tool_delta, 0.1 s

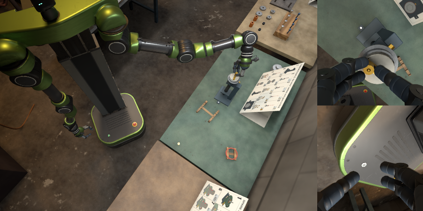R -644 1638 464, 47 84 26, 22 -40 89, 29, tips 0 -24 145, 12 23 147, -12 23 146. L 475 1018 667, 0 100 0, 11 0 -99, 10, tips 0 14 145, 12 -11 147, -12 -14 146. Base. Camera 2042, -2 92 40, 100 2 0

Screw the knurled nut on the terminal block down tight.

R500500500500500500499i500500500m500500500 L500502499498501451504t500502500i500497500m500497500 B500500500
